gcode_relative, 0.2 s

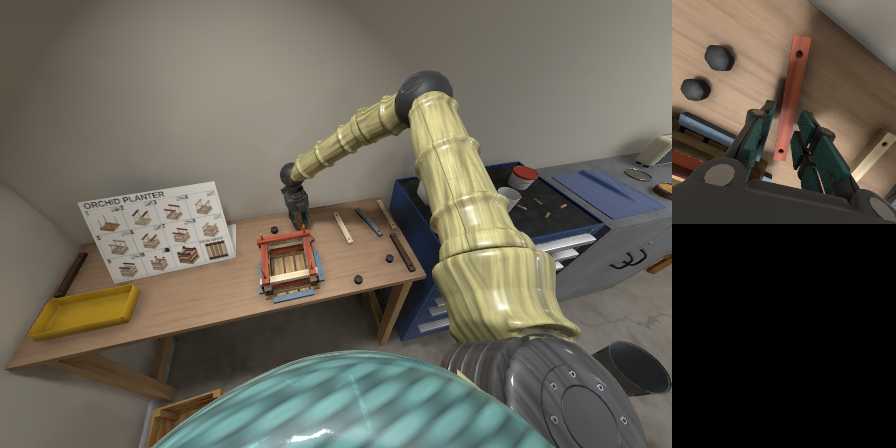R 825 -226 59, 0 0 -100, 2 -100 0, 31. Base. Head -27 46. Camera 122 -38 782, 62 -31 -72, -45 -89 0

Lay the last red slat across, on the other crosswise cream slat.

G91 G1 X4.1 Y-4.2 Z-7.1 A0.2 B0.3 C5.0 S31.3
